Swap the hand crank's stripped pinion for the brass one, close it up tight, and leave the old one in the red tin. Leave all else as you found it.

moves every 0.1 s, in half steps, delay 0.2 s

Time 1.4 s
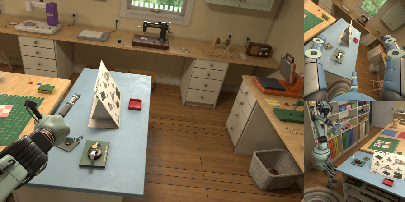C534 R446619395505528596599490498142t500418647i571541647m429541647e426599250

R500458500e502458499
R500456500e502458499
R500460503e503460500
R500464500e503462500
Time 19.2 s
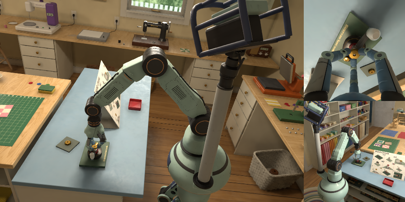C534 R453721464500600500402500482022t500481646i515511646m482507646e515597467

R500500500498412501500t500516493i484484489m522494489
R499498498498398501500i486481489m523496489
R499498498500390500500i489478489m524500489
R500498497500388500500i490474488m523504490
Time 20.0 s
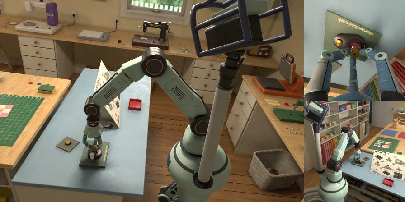C534 R452720464500600500507500400020t500482646i518512647m487507645e515597467

R508500504499390498500
R507500505500390500500
R507500505500388500500
R505500506500396500500
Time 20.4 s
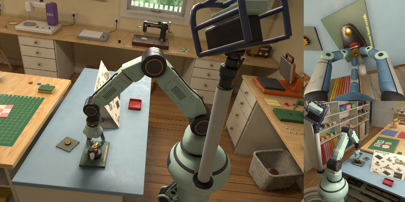C534 R452720463500600500578500437021t500482646i520511647m488508645e515597467

R503500507500436500500
R502500509500476500500
hold
Rt500515493i482478486m515499493
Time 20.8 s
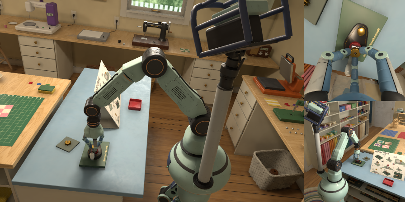C534 R453720463500600500599500483021t500482646i520510647m488508645e515597466

R500500503500500500500
hold
Ri481479486m513499494
hold
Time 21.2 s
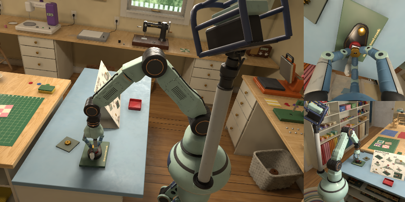C534 R453720463501600500599499484021t500482646i521510647m489509645e515597466

R500500500500500500500
hold
R500500503t501515493i479480486m511499495
hold
R500500500500500500500
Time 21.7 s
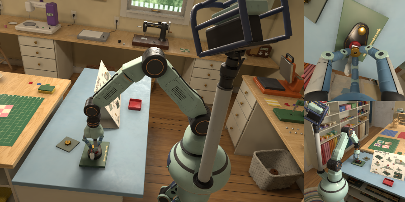C534 R453720463501600500599499484021t500482646i522509647m490509644e515597466

Rt501515493i478481486m509498496
hold
Rt501515492i477482485m508498496
Rt501515492m507498496
R500500503500502500500t501509496i487489493m504499498
R499500508500508500500t500501500i499499500m501500500
R500500513500520500500t500498500i502501500m499501500
R500500510500538500500t500496500i504501500m498502500
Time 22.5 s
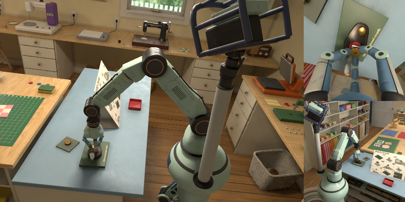C534 R453720463501600500599499483022t500482646i522510647m489509645e515597466

R502500506500562500500
R501500502501590502500i501500500
R500500500501608502500
R498500501500614500500m501498498
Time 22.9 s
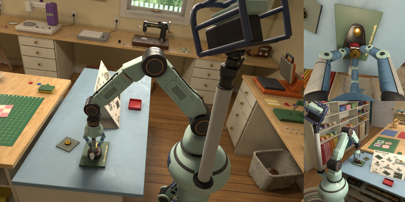C534 R453720464501600500586499449030t500478646i525511647m485512646e515597467

R500502503500614500500m501498498
R500502500502614499500
R502500499502616499500m502497499
R500500500500616500500m502497499
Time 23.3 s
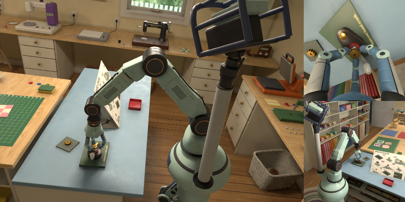C534 R453720464500600500519500402030t500478646i524510647m485513645e515597467

R500500500500616500500m502496499
R501500502500616500500
R501500502500616500500
R501500502500616500500m501496499
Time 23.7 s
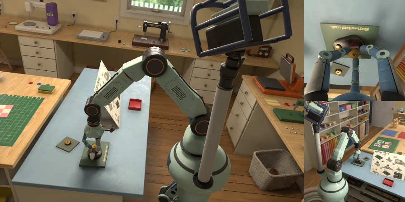C534 R453720464500600500438500422029t500477646i524510647m486513644e515597467

R501500502500616500500m501495499
R503500500500614500500
R503500500500614500500
R502500499500616500500m501494500
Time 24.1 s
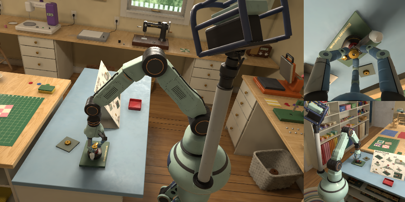C534 R453720464499600500400499496029t500477646i524510647m486513644e515597467

R502500499500616500500
R503500497500614500500m501494499
R502500499500614500500
R502500499500614500500m502494498
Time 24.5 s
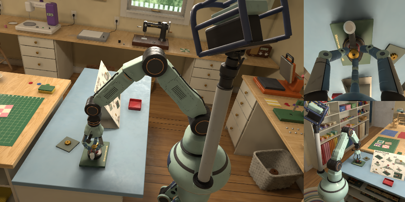C534 R453720465499600500432499574030t500477646i524510647m485512646e515597467

R500500497502616499500
R500500497502614499500m503494498
R500500497500616500500
R500500497500616500500m503494497
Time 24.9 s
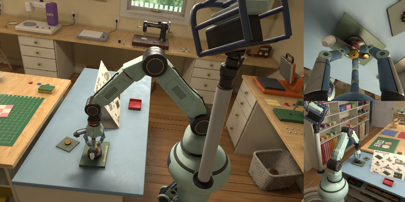C534 R453720465500600501511499599030t500477646i524510647m485512646e515597467

R497500497501616502500
R496500498501614502500
R496498498500592500500
R497498500500550500500
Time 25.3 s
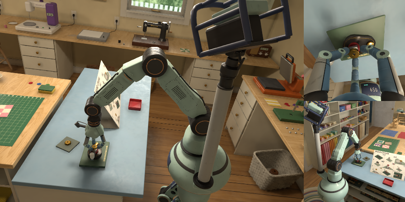C534 R453721464500600500582500557029t500477646i524510647m485511645e515597467

Rm503494498
hold
Rm503493498
Rt500504500i493500499m496497501
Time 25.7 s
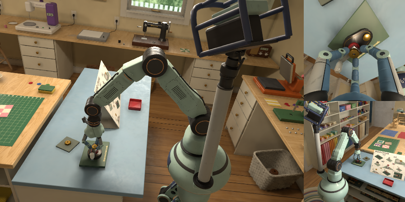C534 R453720464501600500596499527029t500477646i524510647m486512645e515597467

R494500499i493500500m495499502
R494500499500496500500t500502501
R497500500500494500500t500498500i495498500
R498500501500492500500t500501499i497498498m502499499
R500500500500490500500t500506497i493496496m507496497
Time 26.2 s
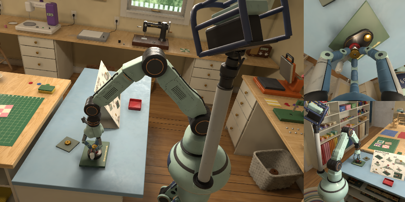C534 R453720464501600500596499528026t500480647i519511647m481511647e515597467

R500500500500480500500t500510496i488493493m512493494
R499500498500462500500t500509497i488493494m512493494
R499500498500436500500i490493495m511495495
R500500500498410501500t500507497i490492495
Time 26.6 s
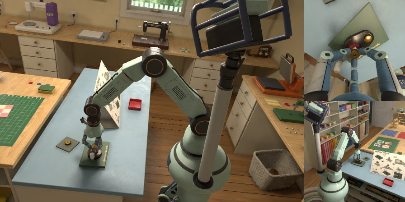C534 R453720464501600500592499540023t500482645i516511646m482509646e514598467

R500500500498392501500t500507497i489492495m512494495
R498500501500386500500t500509496i487491493m514493493
R498500501500386500500t500510495i486490492m516493492
R498500501500388500500t500511495m517493492
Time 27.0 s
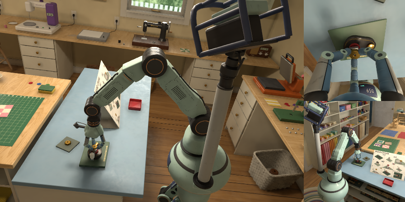C534 R453720464500600500545500589022t500482646i516510646m482510646e515597467

R498500501498384501500
R498500501497384500500
R498500501500386500500
R498500501500386500500
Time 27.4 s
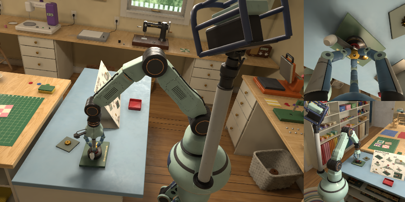C534 R453720464499600500462500593022t500482646i516510646m482509646e515597467

R497500500500386500500
R497500500500386500500
R497500500500386500500
R497500500497386500500
